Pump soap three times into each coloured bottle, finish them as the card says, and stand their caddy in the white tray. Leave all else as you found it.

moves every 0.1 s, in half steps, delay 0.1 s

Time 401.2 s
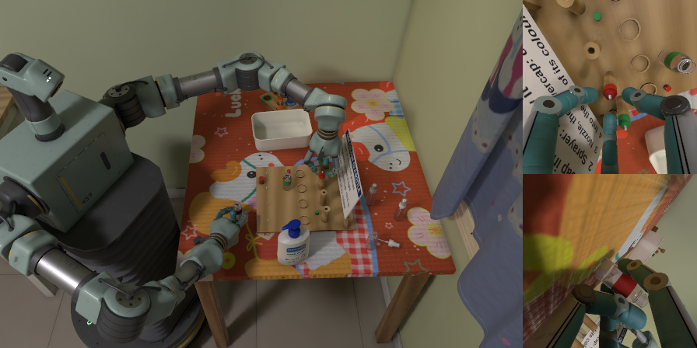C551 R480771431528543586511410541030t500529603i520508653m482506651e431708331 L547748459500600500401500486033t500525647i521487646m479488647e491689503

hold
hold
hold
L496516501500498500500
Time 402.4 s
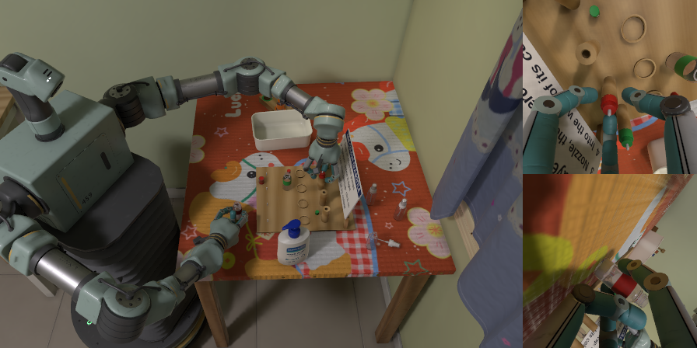C551 R480771431528543586511410541029t500529603i520508653m482506651e431708331 L547756460500600500401500485033t500525647i521487646m479488647e491693503

Lt500496500i497502500m504502500
Lt500495500i496502500m504503500
Lt500495500i496502500m504503500
Lt500495500i496502500m505503500
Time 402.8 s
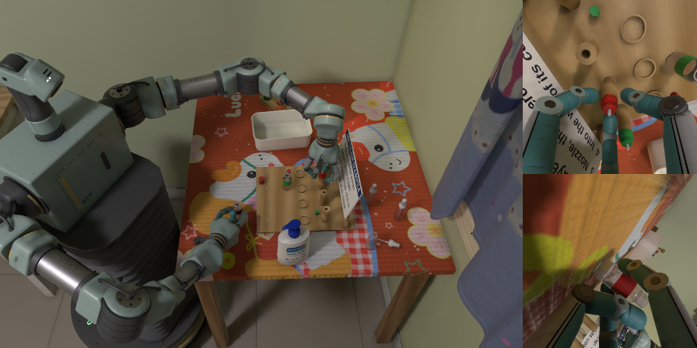C551 R480771431528543586511410541030t500529603i520508653m482506651e431708331 L547756460500600500401500485028t500522647i519489646m481489647e491693503

Lt500495500i496503500m505502500
Lt500495500m505502500
Lt500495500i496503500m505503500
Lt500499499i498501499m502502499
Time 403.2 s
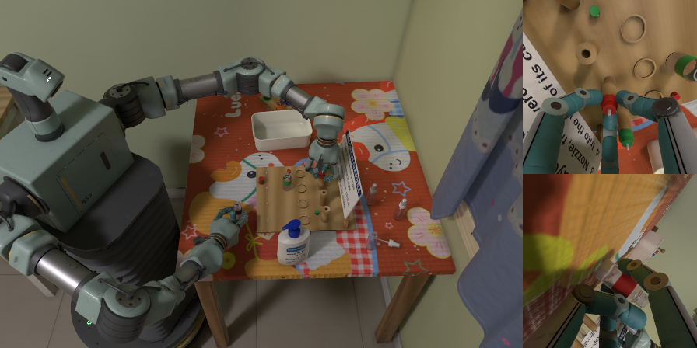C551 R480771431528543586511410541030t500529603i520508653m482506651e431708331 L547756460500600500401500485018t500516647i516491647m486491647e491693503

Lt500496498i494503497m506504497
L498498499t500493496i490506494m510506494
Lt500491495i489506494m511506493
Lt500491496
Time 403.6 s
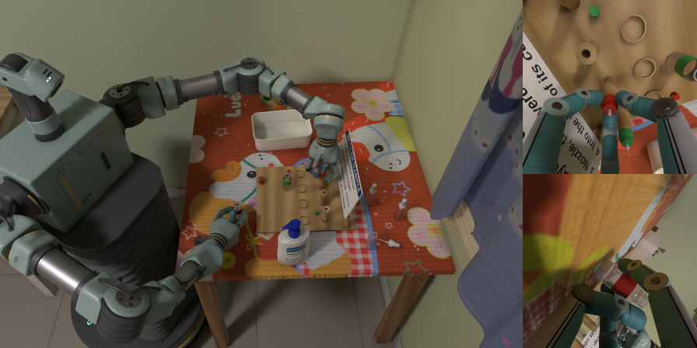C551 R480771431528543586511410541030t500529603i520508653m482506651e431708331 L547756460500600500401500485015t500516647i514492646m487493647e491693503

hold
Lm510505495
Li490506495
hold
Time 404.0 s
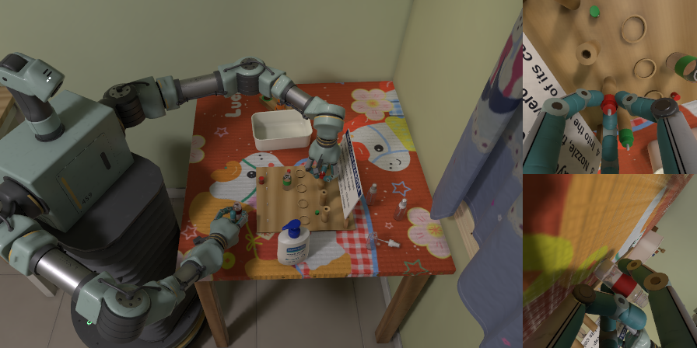C551 R480771431528543586511410541030t500529603i520508653m482506651e431708331 L547756459500600500401500485015t500515646i514491646m487493646e491693503

L498494499
L498476499
L498454499
L498432501
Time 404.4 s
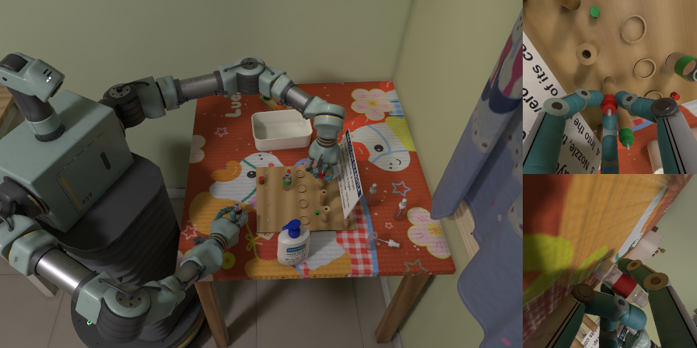C551 R480771431528543586511410541030t500529603i520508653m482506651e431708331 L547756459500600500401500485015t500515646i514491646m487492646e491693503

L496422499
L493418498500494500500
L486416494500484500500
L470412484501452502500
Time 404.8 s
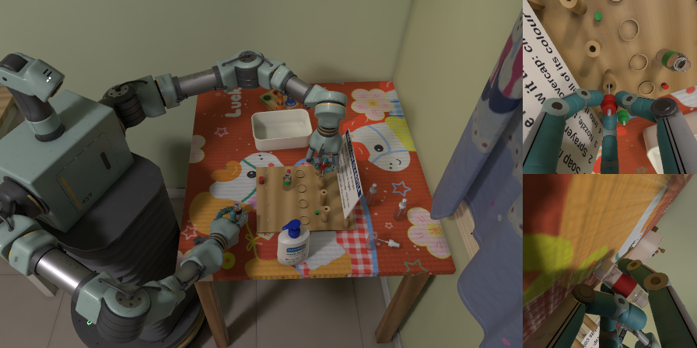C551 R480771431528543586511410541030t500529603i520508653m482506651e431708331 L547742459500600500401500483015t500515646i514491646m487492646e491685503

L455406474502422506500e496468493
L439402464502394508500
L430404461502382508500
L430416463504376505500
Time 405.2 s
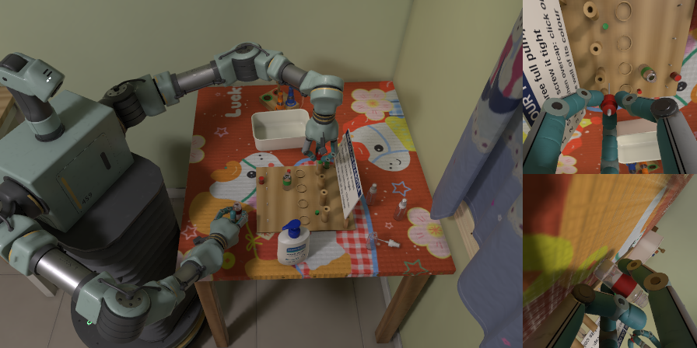C551 R480771431528543586511410541030t500529603i520508653m482506651e431708331 L539727455497600500419498441015t500515646i514491646m487492646e490679503

L433428466506374505500
L434438468507374504500
L434440468507374504500
L434448470507374504500
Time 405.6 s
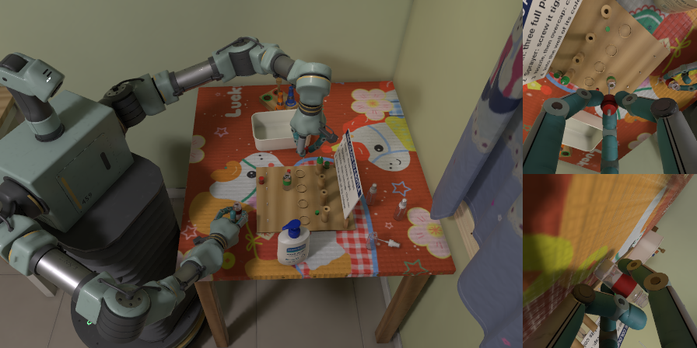C551 R480771431528543586511410541030t500529603i520508653m482506651e431708331 L529716450495600500470498405015t500515646i514491646m487492646e490676503

L436456474507374502500e500484492
L439464477509374502500e500486492
L441470478509374502500e498486494
L441476478509376502500
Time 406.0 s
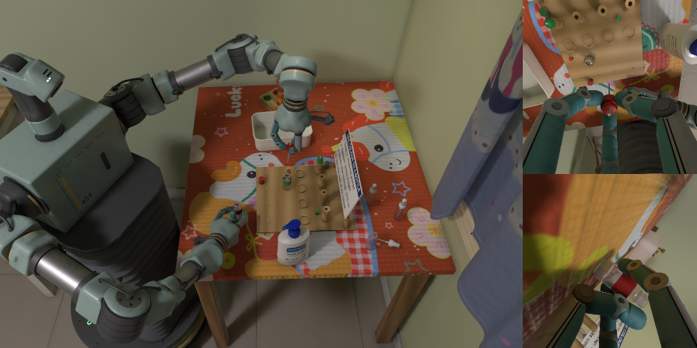C551 R480771431528543586511410541030t500529603i520508653m482506651e431708331 L519708445494600500542503409015t500515646i514491646m487492646e489673502

L443478478509378502500
L444480481511380501500e503498489
L447484483510380499500i490507494m509506495e502494491
L447486485510380497500
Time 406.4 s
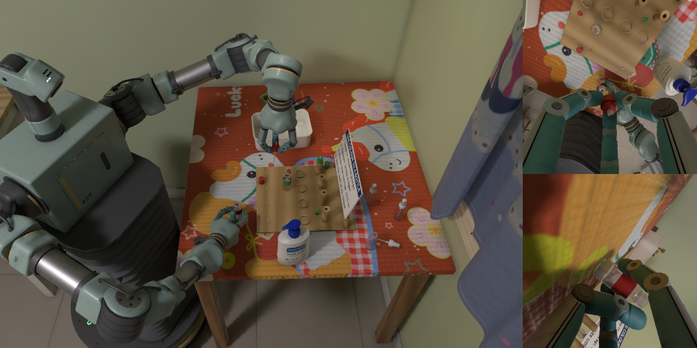C551 R480771431528543586511410541030t500529603i520508653m482506651e431708331 L508704441493600501594507468015t500515646i514491646m487492646e489672501

L447488485510378497500
L447492485508378498500e507512488
L450498486508380498500e507514488
L450504488507380496500e507518489
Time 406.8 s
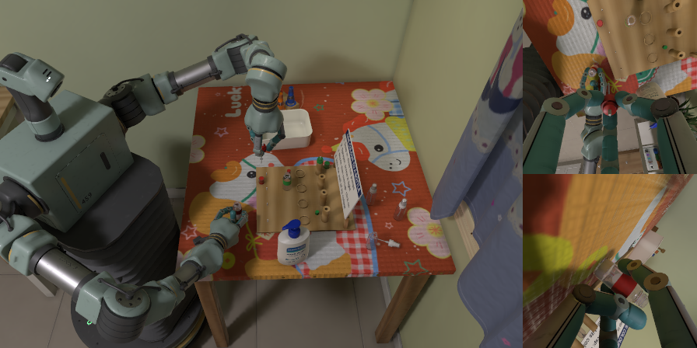C551 R480771431528543586511410541030t500529603i520508653m482506651e431708331 L501703439494600501596505529015t500515646i514492646m487493646e490673500

L452510487507380496500e509524489
L455514489505380496500e510530486
L455520491505380496500e510530484
L455526491505380494500e511540488
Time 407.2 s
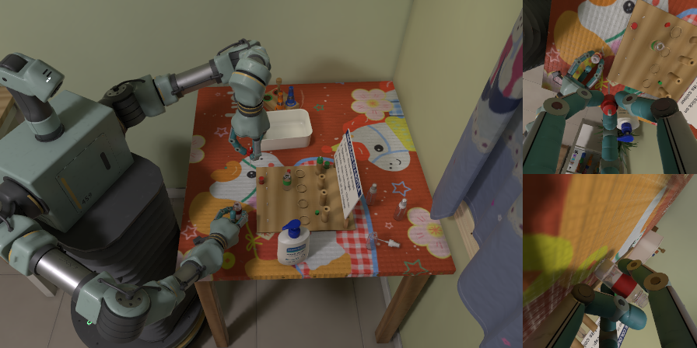C551 R480771431528543586511410541030t500529603i520508653m482506651e431708331 L492705437496600501547501588015t500515646i514492646m487493646e491678498

L455534491503382495500e511546482
L455540491500384494500e511552482
L458546492500384494500e509550489
L463554495501392496500
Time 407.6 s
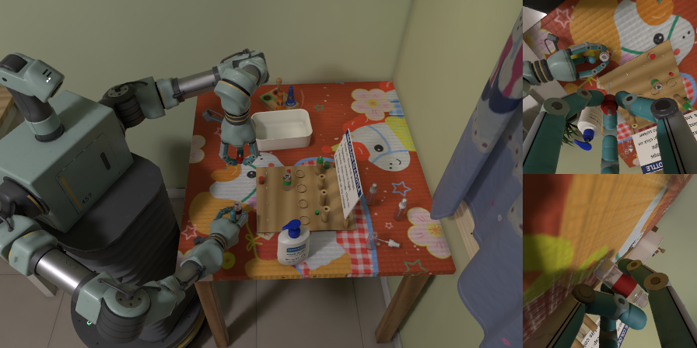C551 R480771431528543586511410541030t500529603i520509653m482506651e431708331 L486710435498600501489499599015t500515646i514492646m487493646e493684496

L474570495499422496500
L482586497499456498500e501572504
L491600497
L494602500
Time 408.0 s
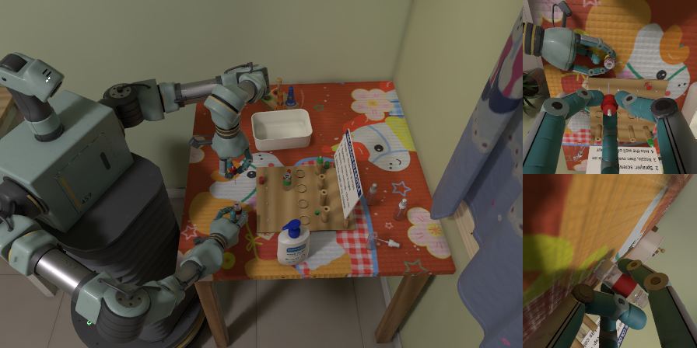C551 R480771431528543586511410541030t500529603i520509653m482506651e431708331 L481722434501600500443500582015t500515646i514492646m487493646e494694495

L496586499
L496564501
L498536499
hold
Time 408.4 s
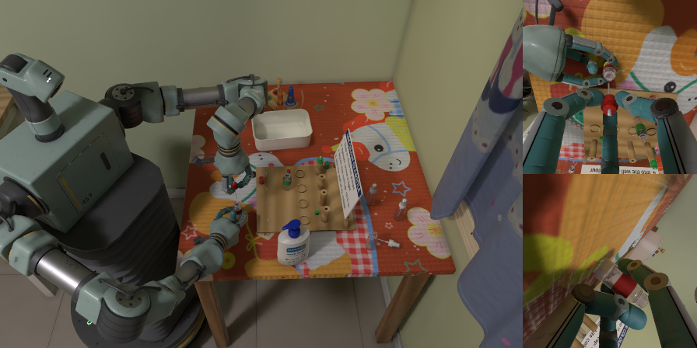C551 R480771431528543586511410541030t500529603i520509653m482506651e431708331 L481737434500600500441500580015t500515646i514492646m487493646e493705497

hold
hold
hold
hold
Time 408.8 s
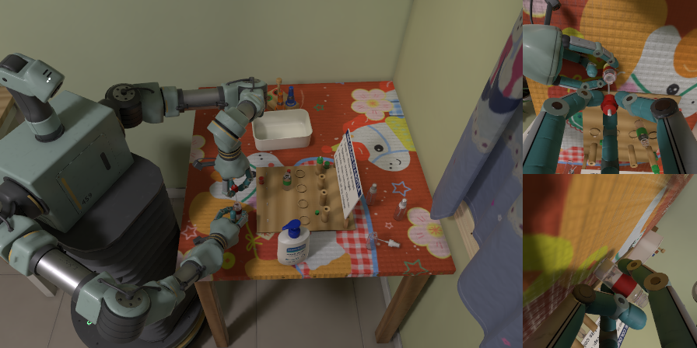C551 R480771431528543586511410541030t500529603i520509653m482506651e431708331 L481740434500600500441500581015t500515646i514492646m487493646e492707497

L498500501500510500500t500491495i491507495m509504495
L498504501498520501500
L498514501498528501500
L496524501500530500500
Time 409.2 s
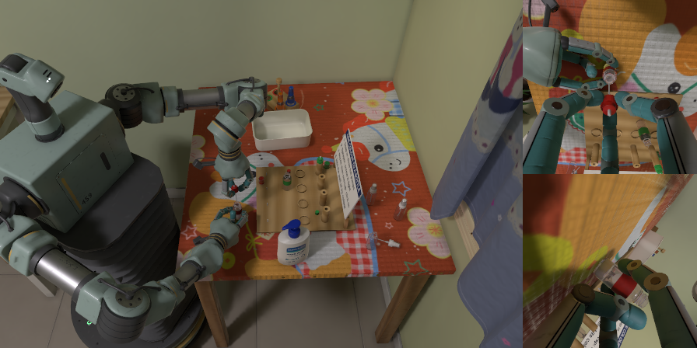C551 R480771431528543586511410541030t500529603i520509653m482506651e431708331 L481740434500600500446500584015t500515646i515492646m487492646e492708498

L496542499500522500500
L498554499
L498560499
L498554501e487546506
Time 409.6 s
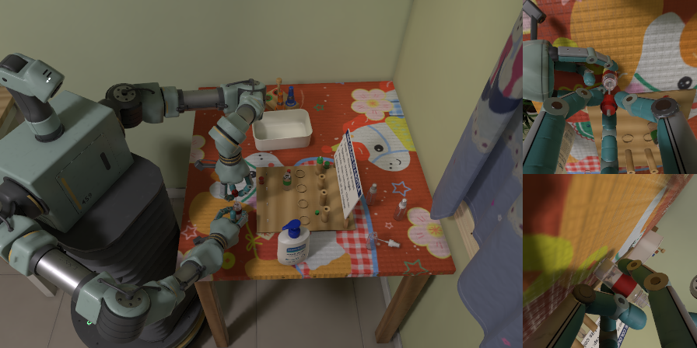C551 R480771431528543586511410541030t500529603i520509653m482506651e431708331 L481746434500600500457500590015t500515646i515492646m488492646e491711499

L498542501
L498530499t500492496i490506495m508506496
L498522499
L498518499
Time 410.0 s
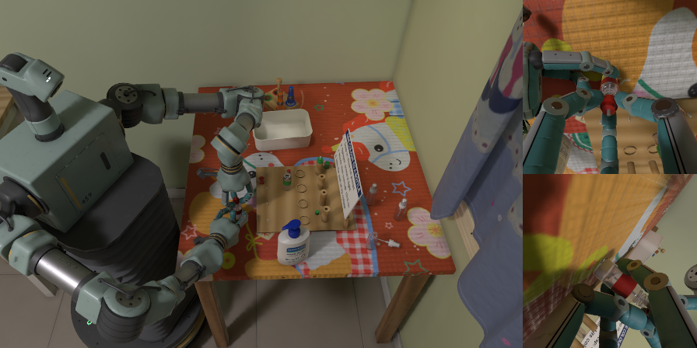C551 R480771431528543586511410541030t500529603i520509653m482506651e431708331 L481755434500600500457500590015t500515646i515492646m487492646e489717500

hold
L498504501
hold
hold
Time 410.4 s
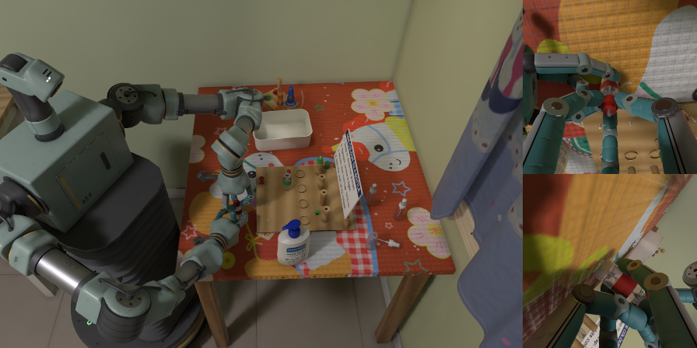C551 R480771431528543586511410541030t500529603i520509653m482506651e431708331 L481757434500600500457500590015t500515646i514492646m487493646e489719501

hold
hold
hold
hold
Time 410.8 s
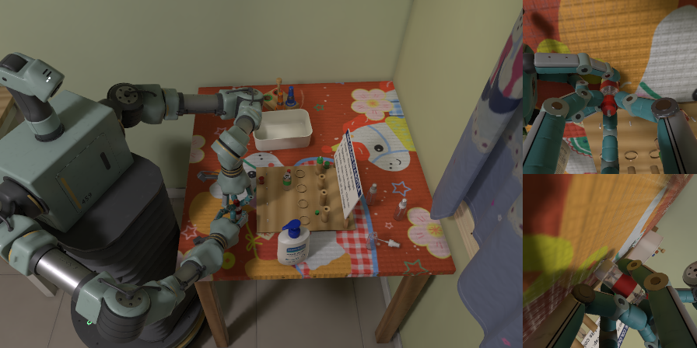C551 R480771431528543586511410541030t500529603i520509653m482506651e431708331 L481757434500600500457500590015t500515646i514492646m487493646e489719501

Lm510505496
L498498499500524500500
L498498499500558500500
L498500499500590500500
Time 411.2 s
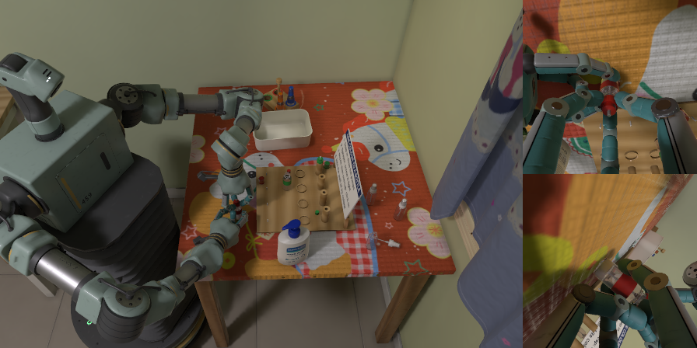C551 R480771431528543586511410541030t500529603i520509653m482506651e431708331 L481757434500600500459500591015t500515646i514492646m487493647e489719501

L498500499500606500500
L498498499500610500500
L496498499500612500500
L496500499500612500500m511504495
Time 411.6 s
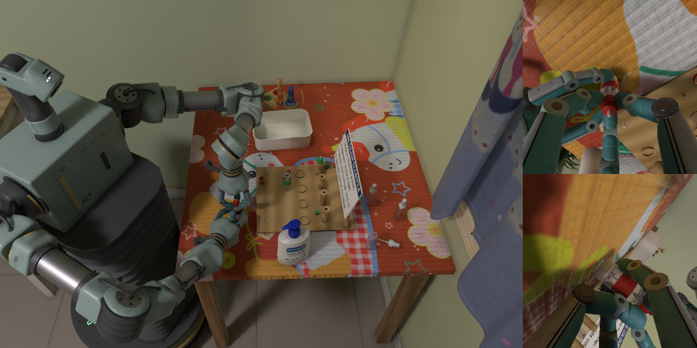C551 R480771431528543586511410541030t500529603i520509653m482506651e431708331 L481757434500600500514500599015t500515646i514491646m487493647e490714502

L496500499499612498500
L496498499499612498500
L496498499500612500500
L496500499500612500500
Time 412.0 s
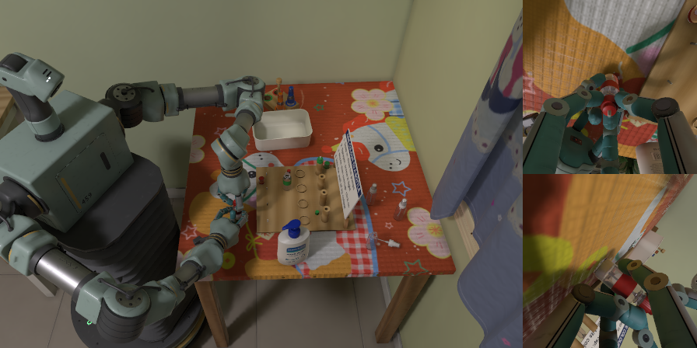C551 R480771431528543586511410541030t500529603i520509653m482506651e431708331 L481757434500600499572500570015t500515646i514492646m487493647e490709503

L496500499500612500500
L496500499500612500500
L496498501502612499500
L496498501502612499500
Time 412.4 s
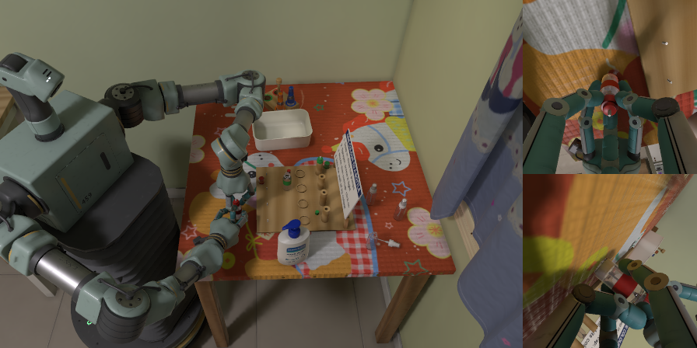C551 R480771431528543586511410541030t500528603i520509653m483507651e431708331 L481757434500600499599500511015t500515646i514492646m487493646e491704503

L498498501499612498500
L496500501500612500500
L496500501500612500500
L496500501500612500500
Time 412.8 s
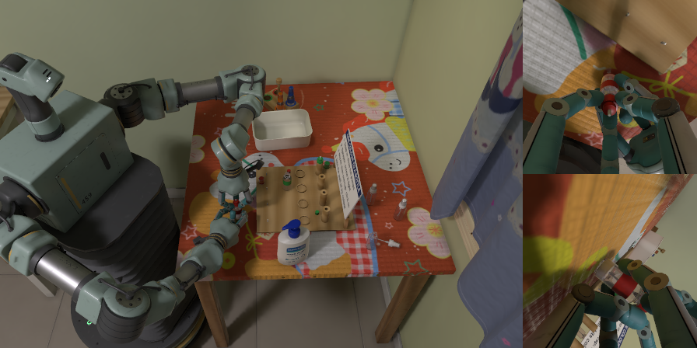C551 R480771431528543586511410541030t500529603i520509653m483507651e431708331 L480758434500600500586500448015t500515646i514492646m487493646e491700504

L498498501500612500500
L498500501500612500500
L498500501499612498500
L498500501499614498500
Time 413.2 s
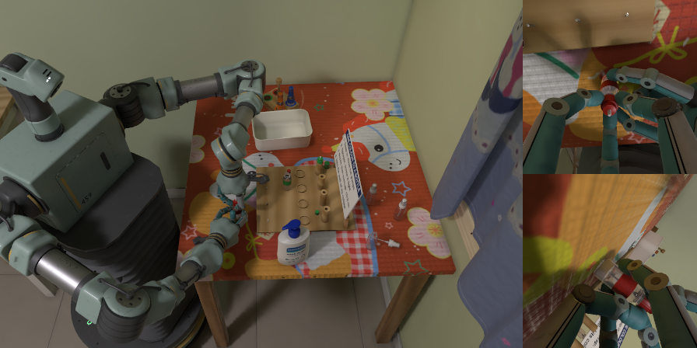C551 R480771431528543586511410541030t500529603i520509653m483507651e431708331 L480758434500600500536500407015t500515646i514492646m487493646e491695503

L498498501500614500500
L498498501500612500500
L500500500500612500500
L500500500500612500500
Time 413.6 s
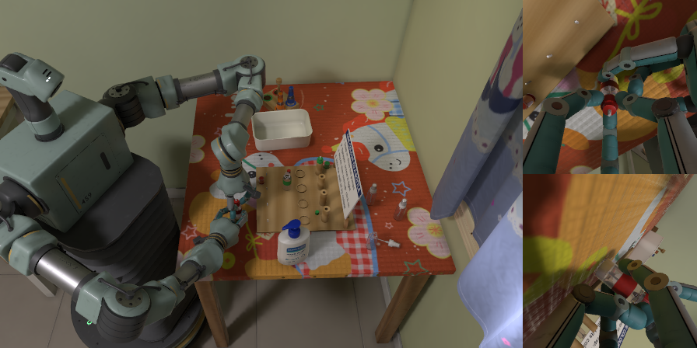C551 R480771431528543586511410541030t500529603i520509653m483507651e431708331 L480758435500600500471500404015t500515646i515492646m487493646e491691503

L500500500500612500500
L500498500500612500500
L500498500499612498500t501492497i490507495m510504495
L499500498499612498500
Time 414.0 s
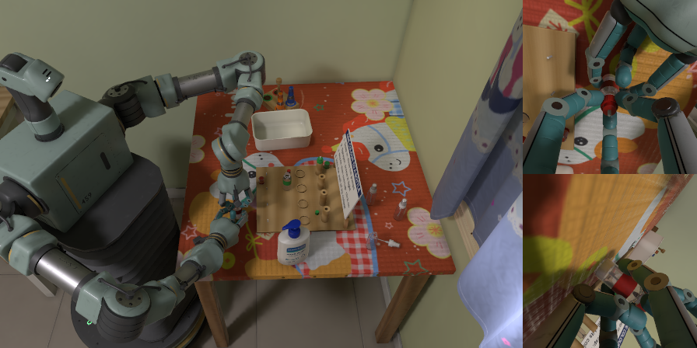C551 R480771431528543586511410541030t500529603i520509653m483507651e431708331 L481758435500600500419500442015t500515646i515492646m487493646e491688503

L498500499500612500500
L498498499500612500500
L499498498500612500500
L499500498500612500500
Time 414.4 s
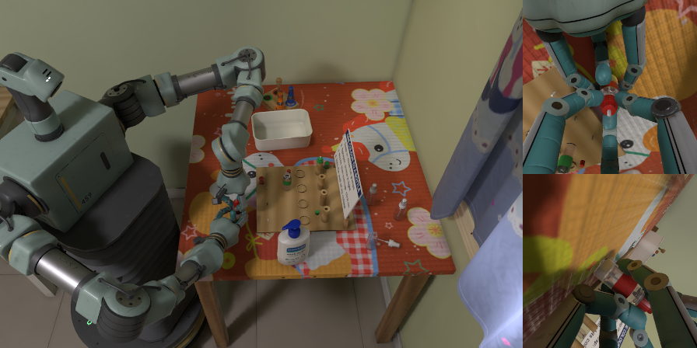C551 R480771431528543586511410541030t500529603i520509653m483507651e431708331 L481758435500600500400500503015t500515646i515492646m487493646e491684502

L499500498500590500500
L498500499500554500500
L498500499500524500500
hold
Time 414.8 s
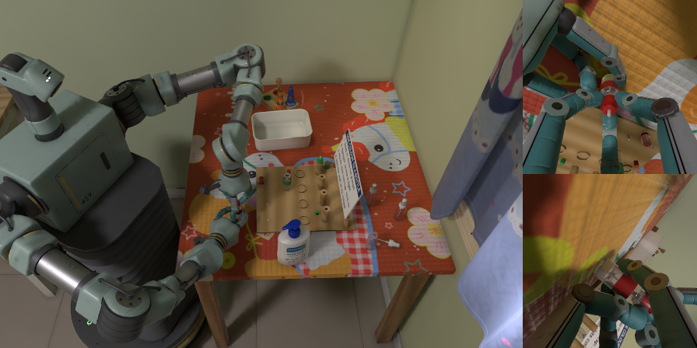C551 R480771431528543586511410541030t500528603i520510653m482507652e431708331 L481758434500600500417500555015t500515646i514491646m487493646e491681502

hold
Li492509495
hold
L498498499500500500500
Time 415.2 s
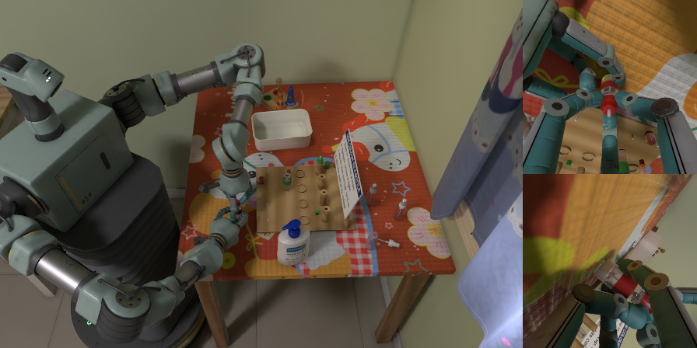C551 R480771431528543586511410541030t500528603i520510653m482507652e431708331 L481758434500600499418500557015t500515646i514491646m487493646e491681502

hold
hold
hold
L498498499
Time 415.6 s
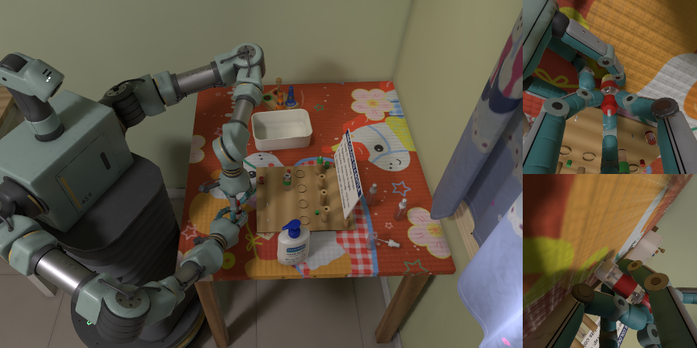C551 R480771431528542586511410541030t500528603i520510653m482507652e431708331 L481758434500600499418500557015t500515646i514492646m487493646e491681502

hold
hold
hold
Li492508495m510503495
